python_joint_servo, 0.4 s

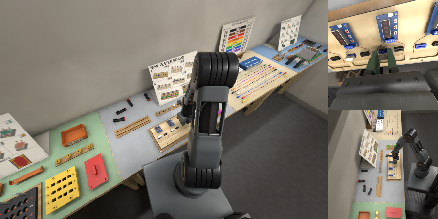R joints 21 28 132 1 20 -34, 368 -118 56, 1 0 -100, 21 -98 0, 21. Torso joints 526. Base. Head -19 53. Camera 10 142 746, 57 -20 -80, -32 -95 0
arm.servo_j([0.368, 0.497, 2.299, 0.016, 0.340, -0.596])
arm.gripper.move(0.021)
torso.move(0.526)
base.move(0.000, 0.000, 0.000)
head.move(-0.329, 0.921)

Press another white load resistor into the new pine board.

arm.servo_j([0.368, 0.522, 2.295, 0.017, 0.320, -0.598])
arm.gripper.move(0.000)
